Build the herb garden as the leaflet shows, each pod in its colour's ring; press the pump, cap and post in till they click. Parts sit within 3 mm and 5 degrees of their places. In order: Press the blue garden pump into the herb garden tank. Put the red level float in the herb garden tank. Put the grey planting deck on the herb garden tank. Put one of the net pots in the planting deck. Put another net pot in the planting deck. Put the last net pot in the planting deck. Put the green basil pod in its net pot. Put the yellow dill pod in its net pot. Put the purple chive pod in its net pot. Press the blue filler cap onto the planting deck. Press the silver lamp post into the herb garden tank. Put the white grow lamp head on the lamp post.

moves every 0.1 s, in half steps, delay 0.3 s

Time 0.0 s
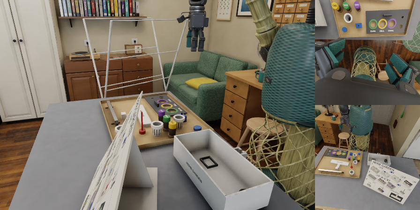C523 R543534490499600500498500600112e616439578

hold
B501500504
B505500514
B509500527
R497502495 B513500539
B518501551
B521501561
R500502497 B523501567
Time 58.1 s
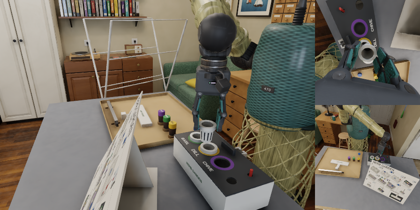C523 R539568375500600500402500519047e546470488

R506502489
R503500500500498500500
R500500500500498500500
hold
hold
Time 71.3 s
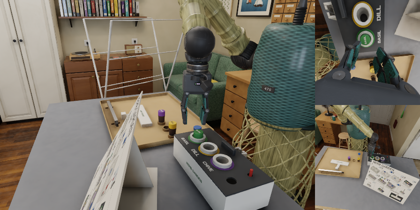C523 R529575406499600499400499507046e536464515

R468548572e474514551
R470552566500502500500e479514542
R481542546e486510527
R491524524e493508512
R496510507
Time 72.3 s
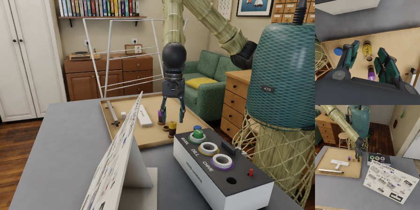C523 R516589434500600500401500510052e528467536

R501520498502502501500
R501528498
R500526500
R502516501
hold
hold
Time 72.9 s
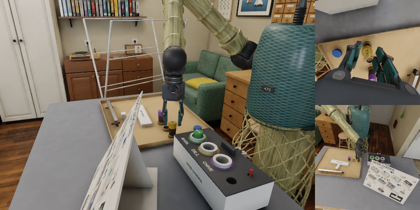C523 R516594434500600501401500512041e528468532

R500498500499500502487
hold
hold
hold
hold
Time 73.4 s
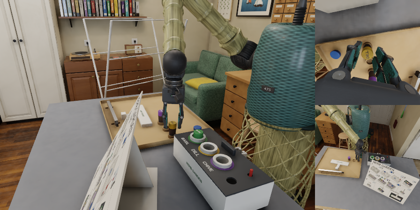C523 R516595434499600500401499512029e528468532

hold
R501470498
R502438494e512482520
R512422476e515480510
R520422457e520480488
R522426441503498500500
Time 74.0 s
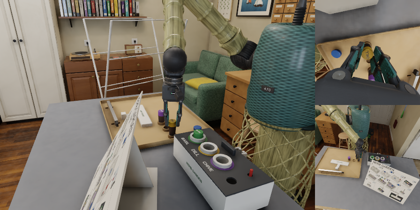C523 R516591434499600500401499512029e528467533

R527430435501496498500
R532434428
R533440424500498500500e523490446
R534454417500496500500e521498440
R535468413e520502431
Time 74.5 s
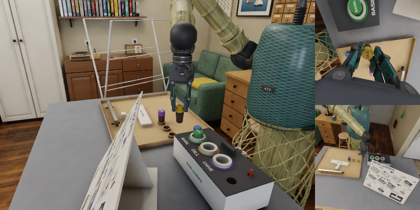C523 R523568418500600500401500510029e536460527

R538486409500498500500e519510423
R540500409500496500500
R539522411
R535534415497498500500
R524532442497498500500
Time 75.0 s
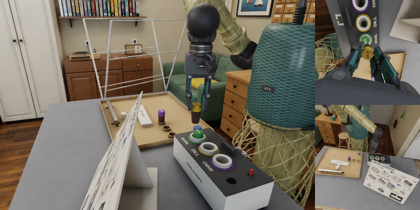C523 R533561394500600501400500507029e542462507

R513522472
hold
R500502500e492506504
Re492506504
hold
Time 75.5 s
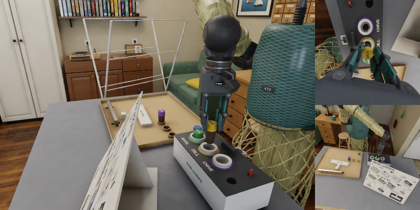C523 R539568381500600500400500506029e545466493

R500500500
R502508501
R500520503
R502534501
R500542500
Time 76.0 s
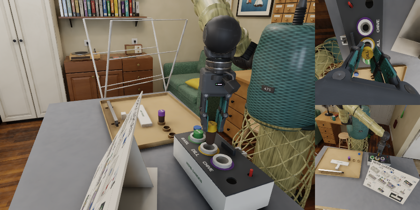C523 R539569381500600500400500506029e544467493

R500546500
R502546501497500500500
R502538501
R500524500500500500500
R501510498
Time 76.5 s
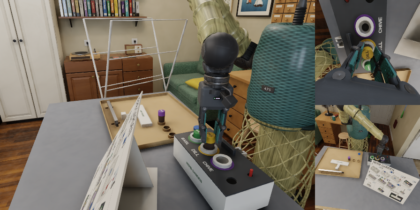C523 R539580381500600499400500506029e543471491

hold
R502500501
hold
hold
R500500500
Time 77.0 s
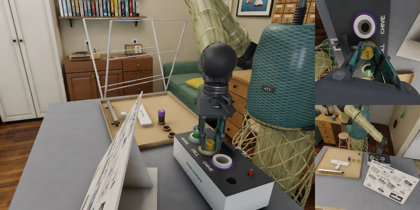C523 R539583381500600499400500506029e542472489

R500502500500500500510
hold
hold
hold
hold
hold
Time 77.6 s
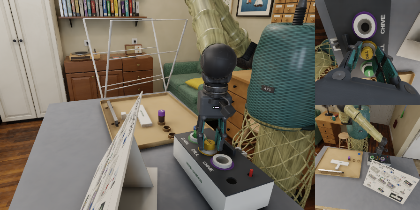C523 R539584381500600499400500506039e542472489

R496470512e497488523
R489444530500500500503e495474545
R476450561e488468568
R466476589500502500504e479472583
R459492598e475476591
R459496601501502498500e478480590
R460498599e479486589
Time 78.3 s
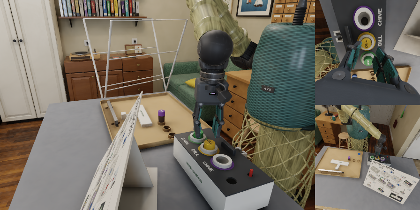C523 R535575391499600499400499506043e540466503

R460504599503502500503e480490587
R459510601e482494586
R460514599500502500500e482498586
R460518596500502500500e483502584
R460524596503502500504e484506580
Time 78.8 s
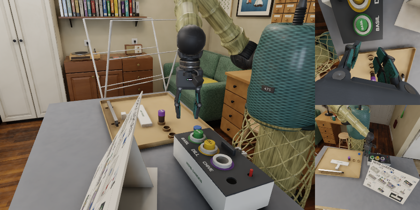C523 R524575419500600499400500508047e534462528

R460528596503502500500e487510577
R461532595e487514577
R463536593502502501500e486518574
R466538586
R476528561
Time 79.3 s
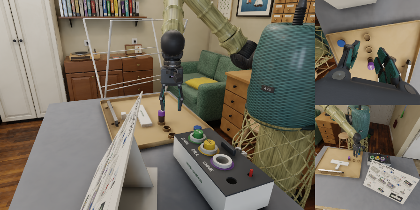C523 R512582446500600499400500510051e529464552

R488516534503502500503
R496506512503502500503
hold
hold
hold
